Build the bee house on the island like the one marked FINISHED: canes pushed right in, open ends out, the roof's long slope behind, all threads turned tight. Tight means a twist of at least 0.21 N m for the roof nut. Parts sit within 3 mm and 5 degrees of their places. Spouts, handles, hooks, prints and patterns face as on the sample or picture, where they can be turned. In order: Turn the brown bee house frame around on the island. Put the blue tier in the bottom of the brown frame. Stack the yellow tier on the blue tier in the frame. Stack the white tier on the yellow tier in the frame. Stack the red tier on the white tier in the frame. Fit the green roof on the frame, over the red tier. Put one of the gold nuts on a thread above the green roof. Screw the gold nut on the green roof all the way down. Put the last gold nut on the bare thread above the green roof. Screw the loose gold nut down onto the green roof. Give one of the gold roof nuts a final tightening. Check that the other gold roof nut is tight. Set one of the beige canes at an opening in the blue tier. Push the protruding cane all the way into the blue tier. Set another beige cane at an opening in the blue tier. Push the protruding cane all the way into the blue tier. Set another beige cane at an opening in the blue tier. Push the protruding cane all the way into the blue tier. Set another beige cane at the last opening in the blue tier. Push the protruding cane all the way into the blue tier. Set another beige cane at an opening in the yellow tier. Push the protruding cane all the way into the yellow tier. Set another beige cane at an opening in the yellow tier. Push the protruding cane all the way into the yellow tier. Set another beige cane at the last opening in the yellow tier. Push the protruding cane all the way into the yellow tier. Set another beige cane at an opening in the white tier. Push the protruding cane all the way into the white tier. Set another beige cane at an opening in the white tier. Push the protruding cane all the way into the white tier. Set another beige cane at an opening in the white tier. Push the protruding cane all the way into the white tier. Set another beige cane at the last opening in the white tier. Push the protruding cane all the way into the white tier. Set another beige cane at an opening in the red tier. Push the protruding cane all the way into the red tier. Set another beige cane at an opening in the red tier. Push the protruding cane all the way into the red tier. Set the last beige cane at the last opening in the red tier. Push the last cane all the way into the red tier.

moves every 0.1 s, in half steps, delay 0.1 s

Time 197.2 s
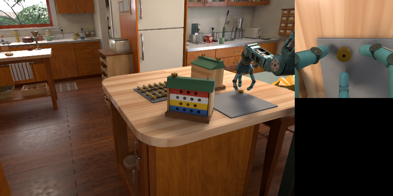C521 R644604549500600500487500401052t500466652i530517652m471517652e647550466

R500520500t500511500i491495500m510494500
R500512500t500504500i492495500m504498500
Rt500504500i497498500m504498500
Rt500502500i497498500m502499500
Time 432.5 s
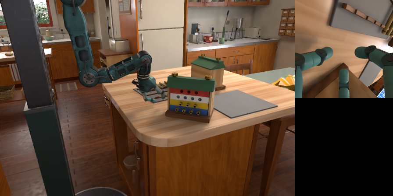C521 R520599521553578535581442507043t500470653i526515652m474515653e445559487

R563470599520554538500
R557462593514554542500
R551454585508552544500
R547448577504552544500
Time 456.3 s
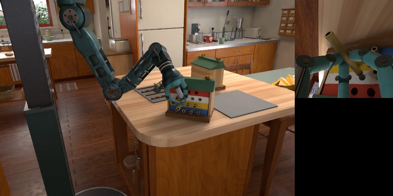C521 R541586463539592505487500599010t500489649i516510652m491505648e465575481

hold
hold
hold
R502498510498504502500
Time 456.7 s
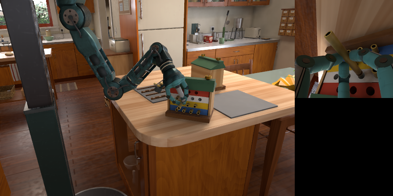C521 R541586464540592505487500599010t500489649i516510652m491505648e465575481

R506496520496508504500
R508496522
R506500516
R504500510
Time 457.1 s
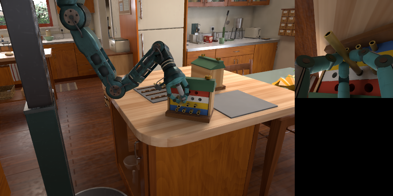C521 R543586467538592502490502599010t500489649i517510652m492505648e467574484

R502500506500500500500i485491492
hold
hold
Rt500502499i487492493m505497497
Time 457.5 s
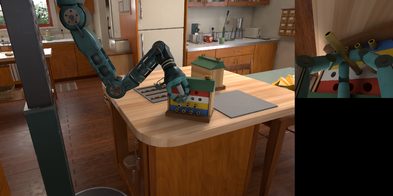C521 R543586468538592502490502600010t500489649i517510652m492505648e468574484

R500500502t500495501i494497497m497501500
Rt500488503i503502500m489506503
Rt500486504i506503501m486508504
Rt500487503i506504501m485509504
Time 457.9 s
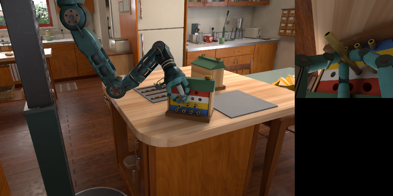C521 R542586468538592502491502600021t500480651i519511652m488507649e467574484

Rt500493502m485508504
Rt500498500i502501500m486508503
Rm487508503
R504500504m487507503
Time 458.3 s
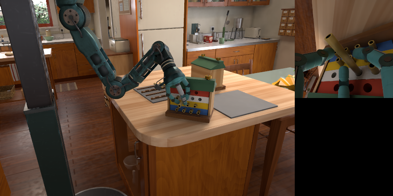C521 R542586467538592502491501600034t500474652i523513652m480512652e467574484

R504500502
R496506484506496498500m490506502
R484514454520490492500
R471520428530484486500m499501500
